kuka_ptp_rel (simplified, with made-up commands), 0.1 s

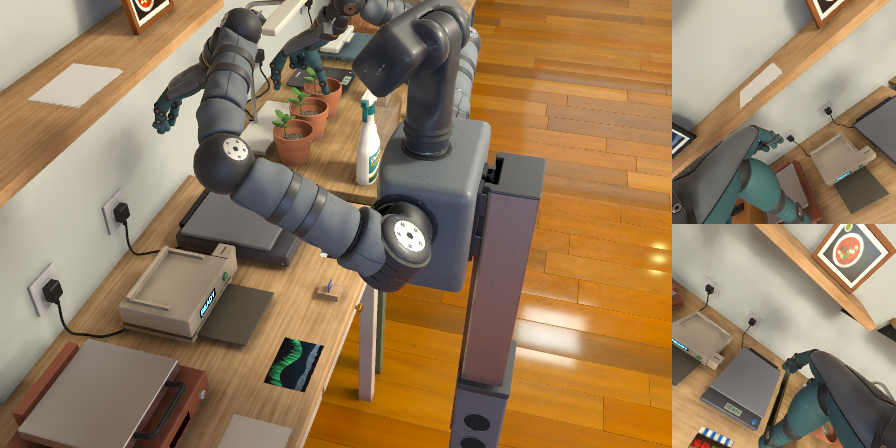R joints 22 98 6 113 93 -79 24, 390 -357 439, 0 0 -100, 100 0 0, 95, tips 15 -9 124, 23 99 125, 6 103 125, -10 40 67, -21 39 60. L joints 123 15 -82 86 -94 97 -110, 454 -12 525, 0 0 -100, -100 0 0, 96, tips 15 12 123, 21 -106 124, 4 -106 125, -13 -107 122, -28 -104 102. Torso joints 807. Camera -91 949 1158, 23 -75 -62, -96 -29 -1

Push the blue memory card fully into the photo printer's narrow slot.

R: PTP_REL {A1 -1.29, A2 -5.36, A3 2.91, A4 1.84, A5 -4.32, A6 -3.76, A7 1.26}
R: GRIP(73.8)
R: SET_thumb({thumb_x 0.1, thumb_y 3.7, thumb_z 0.7})
R: SET_index({index_x -0.1, index_y -2.9, index_z -0.3})
R: SET_middle({middle_x 0.0, middle_y -2.8, middle_z 0.0})
L: PTP_REL {A1 0.01, A2 -0.05, A3 0.00, A4 -0.11, A5 0.00, A6 0.01, A7 -0.06}
